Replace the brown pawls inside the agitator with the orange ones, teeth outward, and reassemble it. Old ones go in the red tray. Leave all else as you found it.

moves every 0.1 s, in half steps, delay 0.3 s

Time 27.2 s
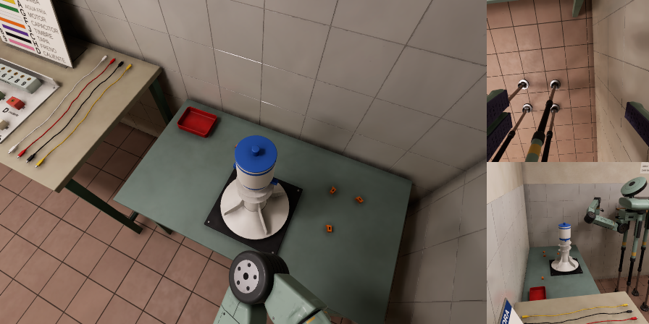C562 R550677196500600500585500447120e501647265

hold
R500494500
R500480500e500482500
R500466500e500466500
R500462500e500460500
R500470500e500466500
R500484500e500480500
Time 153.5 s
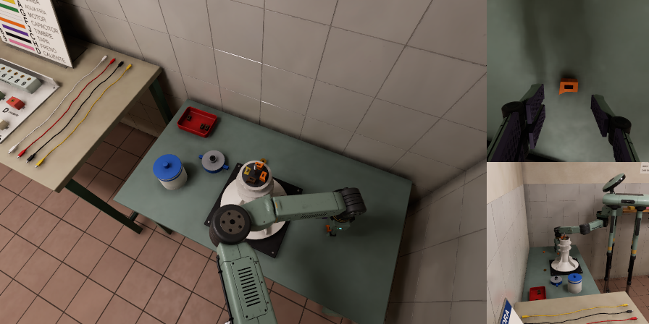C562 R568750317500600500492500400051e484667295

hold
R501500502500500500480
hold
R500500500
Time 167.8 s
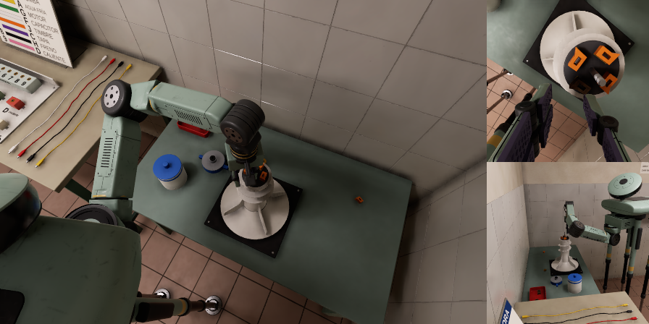C562 R494671332500600500600500508036e417636370

R503538501e495508503
R498522501500502500500e495508503
R500508500500500500480
hold
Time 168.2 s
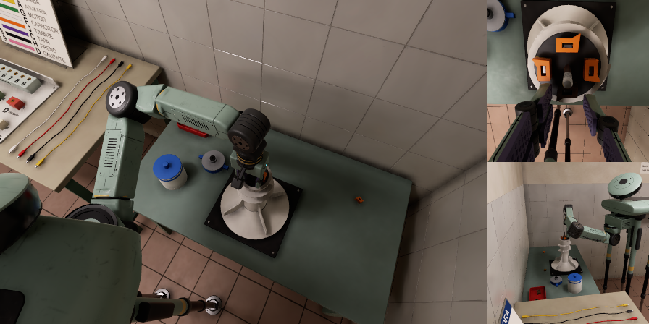C562 R497679332500600500590500457036e419639371

hold
hold
hold
hold
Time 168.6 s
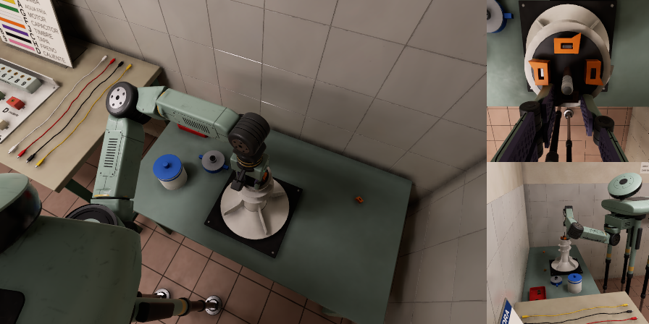C562 R497681332500600500590500456026e418640371

hold
R500500500500500500490
hold
hold
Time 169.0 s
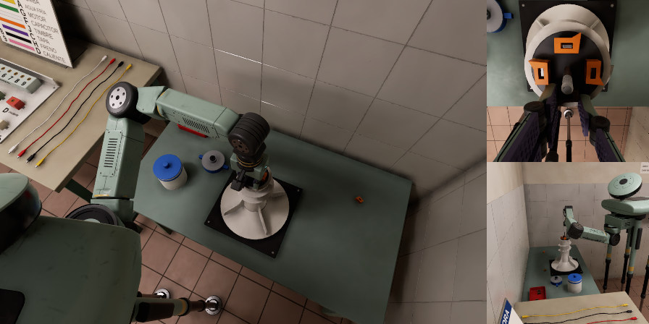C562 R497680332500600500590500457023e418640371

hold
hold
R498478501
R498456504
R491454516500496500500
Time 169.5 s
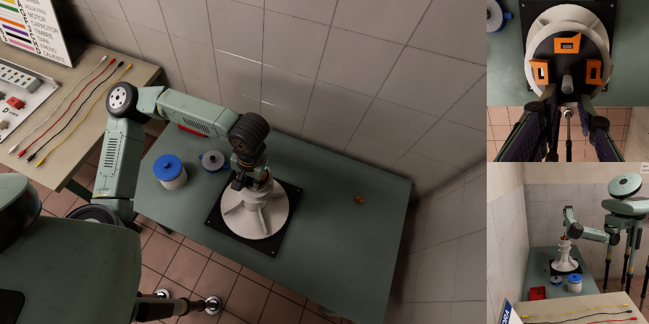C562 R497680332500600500590500457023e418640371

R481466532500494500500
R466490557500486500500
R455510577500478500500
R447526589500468500500e413512501
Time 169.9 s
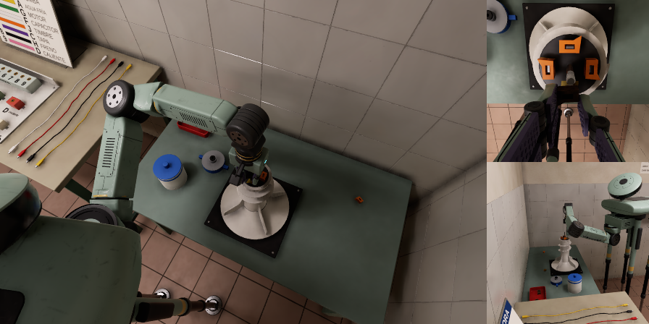C562 R496673333500600500591500458023e417637370

R443538594500462500500e407494488
R442548596501460502500e412500488
R443552594501460502500
R445556596500458500500
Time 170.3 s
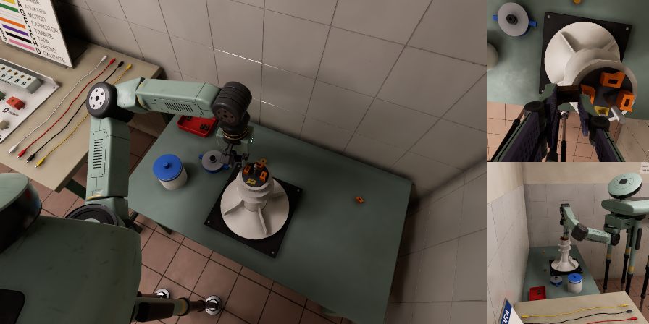C562 R487674349500600499596499473023e403639371

R445554593502458499500
R443556594503458501500
R443558594501458502500
R445556593500460500500
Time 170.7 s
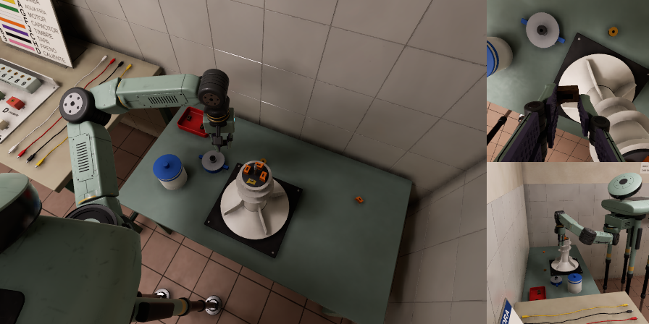C562 R474686370500600499600500503023e386642369

R445556593503460501500
R445556593503458501500
R445556593502458499500
R447558592502460499500
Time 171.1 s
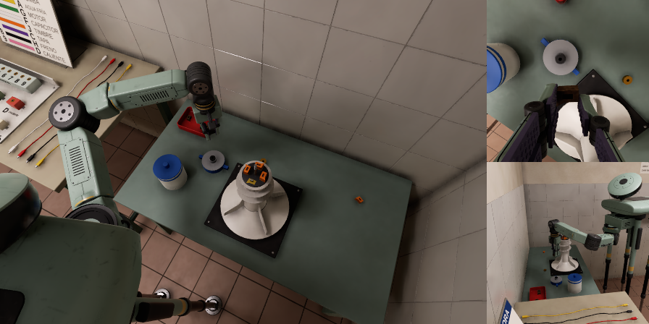C562 R462698390500600499594500534023e375649368

R447558592503460501500
R448560591501458502500
R451564587501460502500
R451570587503460501500
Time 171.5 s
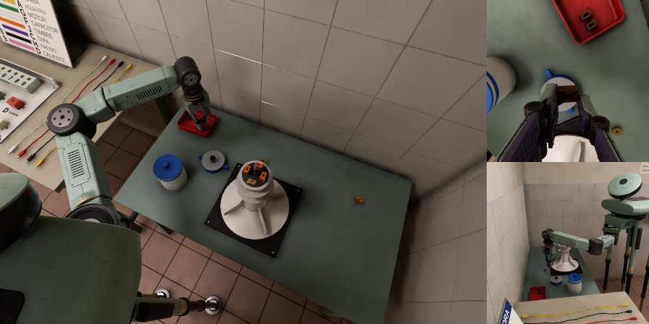C562 R450711411501600499579500562023e371655367

R453574583503460501500
R461576570502468499500
R469578558503478501500
R482564537503490501500
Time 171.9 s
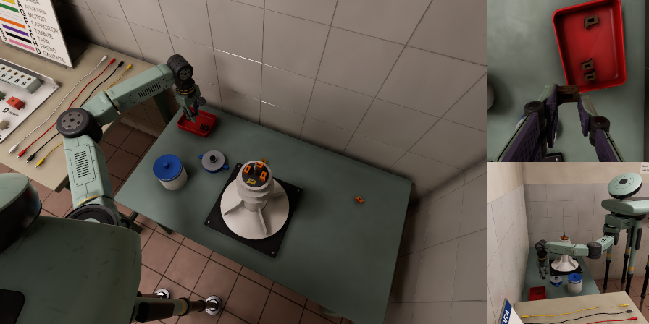C562 R438725430500600499556501583023e373663368

R495546518
R500524507
hold
R503500501500498500500
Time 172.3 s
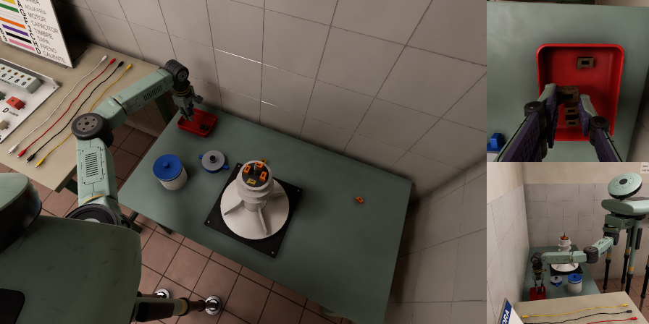C562 R430741443500600499540501592023e377671370

hold
R502500499
R502504499
R503526501
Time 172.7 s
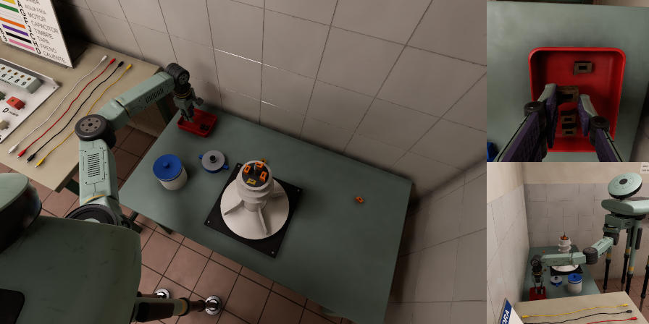C562 R430744444500600500540500592023e378673371

R504552502502502499500
R503554501
R502542499
R500522500500500500500
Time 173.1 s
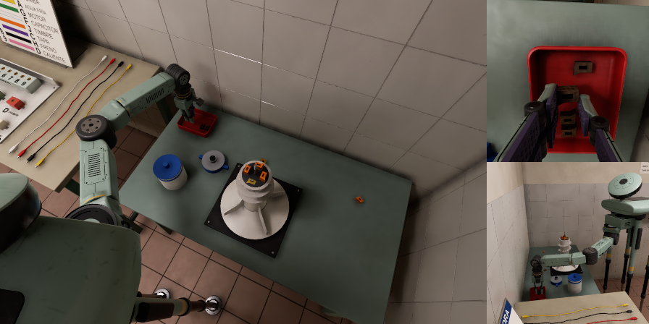C562 R430747444500600500540500592023e378674371

hold
R500500500
hold
R500500500500500500510
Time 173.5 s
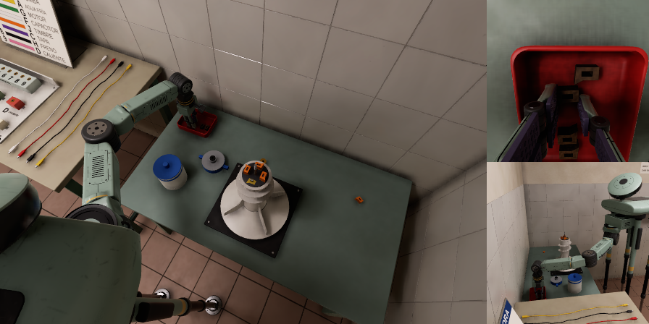C562 R431756444500600500540500591023e379678371

hold
hold
hold
hold
hold
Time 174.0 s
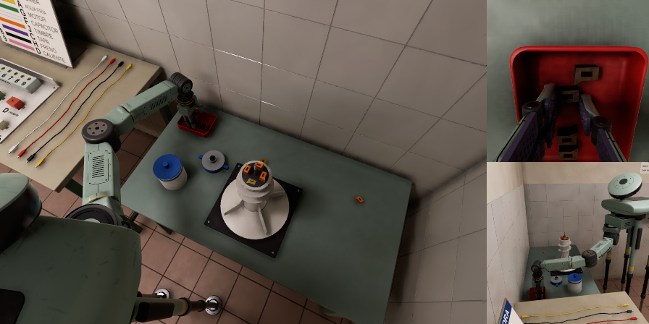C562 R431756444500600500540500591029e379678371

R500478500
R499456498
R493440497
R485434493500500500523
R468422485
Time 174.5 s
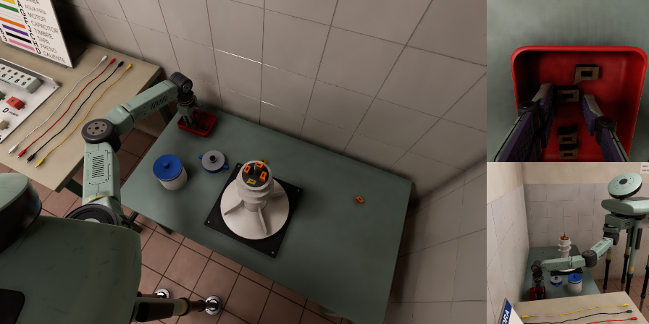C562 R431754444500600500540500591033e379678371

R450414476
R436410471
R433414469497500499500
R430416468
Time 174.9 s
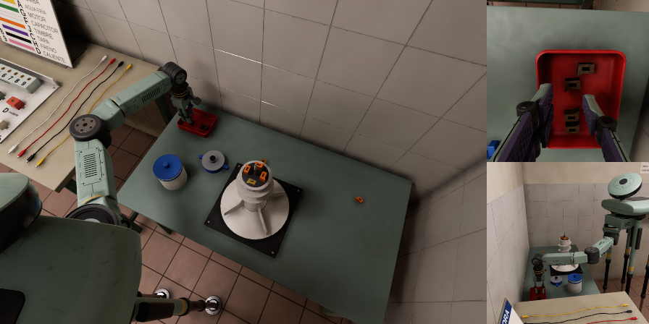C562 R427739442500600501540499591037e373670369

R427416468
R426416466
R429420466
R433424469e460472459
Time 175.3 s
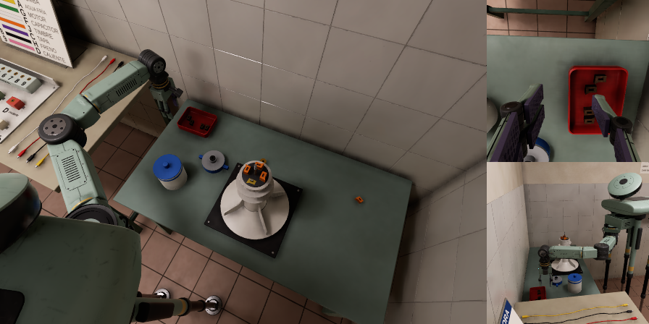C562 R413720435500600501540499591056e360659361

R438432472e467474462
R454450478e478476471
R471468486e488484482
R485484493
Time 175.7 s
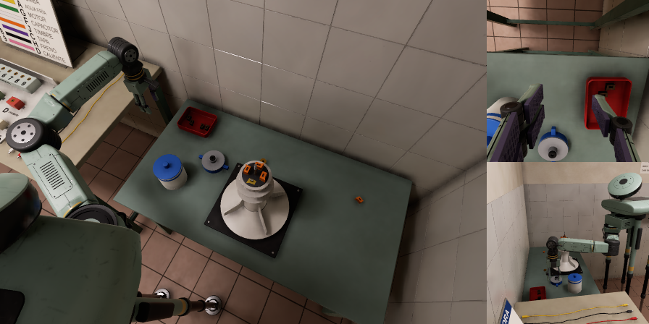C562 R397703428500600501540499591056e350651352

R494496499
hold
hold
hold
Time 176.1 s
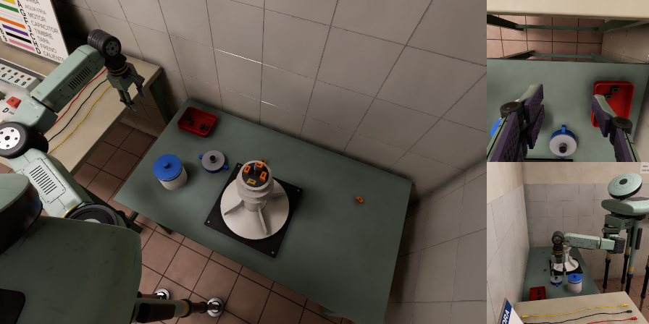C562 R390695424501600500540500591056e346648347

B499497496
B498493489
B497488481
B496483474
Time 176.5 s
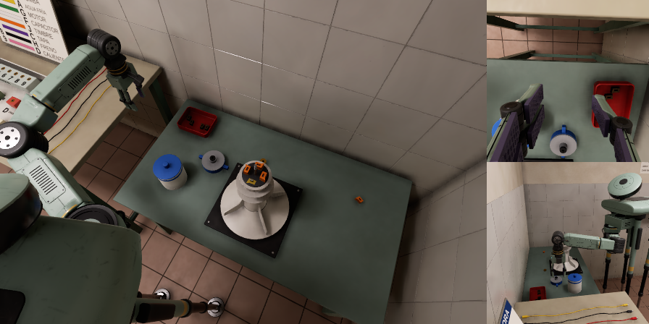C562 R390695425501600500540500591056e346648347

B495478467
B494474461
B493470454
B491466449
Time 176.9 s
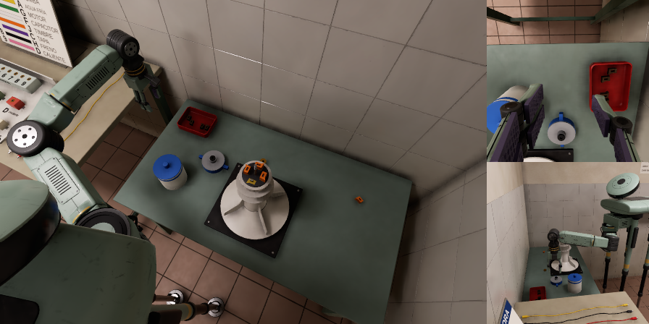C562 R408695423501600500546500589056e357648348

B490463444
B490462441
B489461439
B489459437
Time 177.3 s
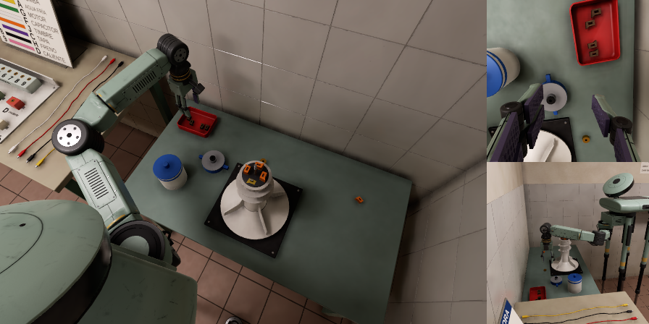C562 R449695415501600500558500581056e385648348

B488457434
B488458435
B489459437
B489460439
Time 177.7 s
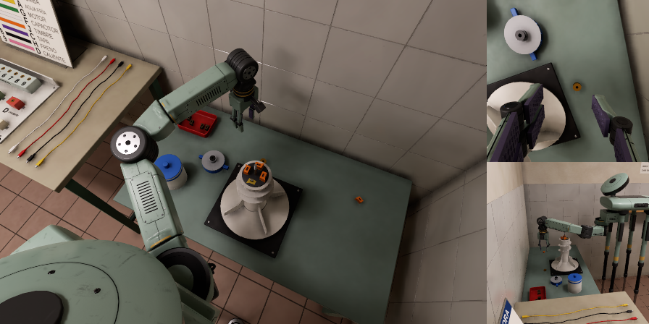C562 R500695395500600500573500569056e424648342

B490462441
B490464444
B491466448
B492469453
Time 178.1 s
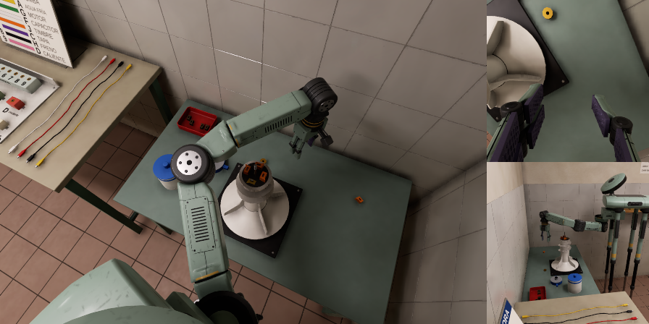C562 R547695365500600500585500553056e463648327

B493473458
B494478465
B496482472
B497486479
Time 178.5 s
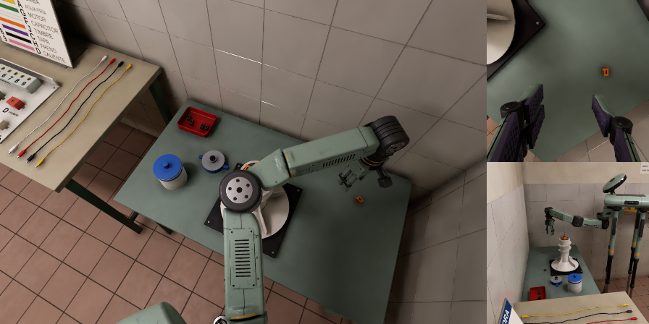C562 R580695335500600500592500540056e492648310

B498491486
hold
hold
hold
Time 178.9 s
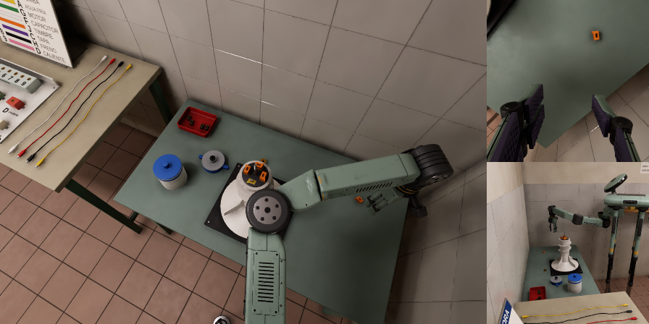C562 R594695318500600500595500532056e507647299

hold
hold
R503522512500510500500
R508548526500522500500
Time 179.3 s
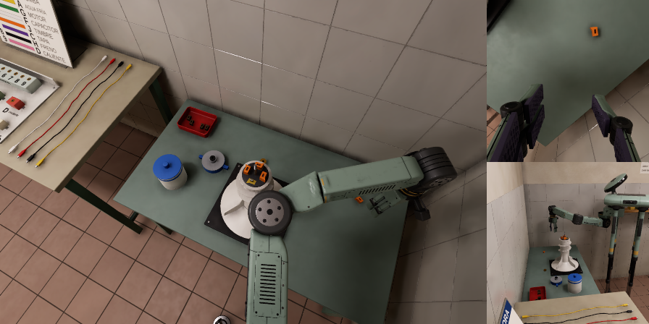C562 R595695317500600500595500532056e508648297

R513572537500544500500
R516586548500564500500
R517598554500576500500
R518598555502580499500
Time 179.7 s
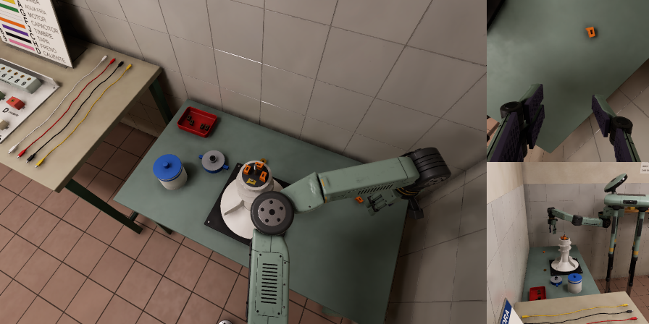C562 R596701321500600499598500520056e509651298

R520600554502582499500
R519600552502582499500
R517590549503572498500
R513578544503560498500
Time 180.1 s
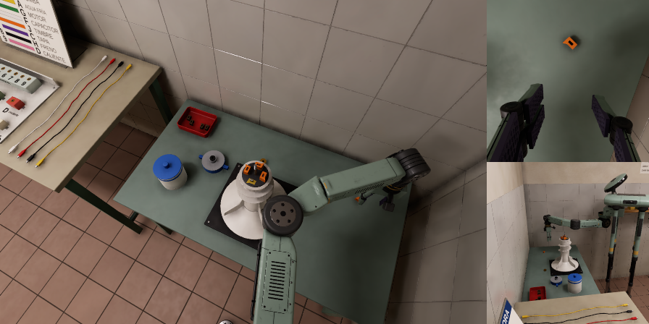C562 R600722333500600499593500464056e516662299

R510558532502536499500
R507540522503516501500
R503518512503506501500
R502506503
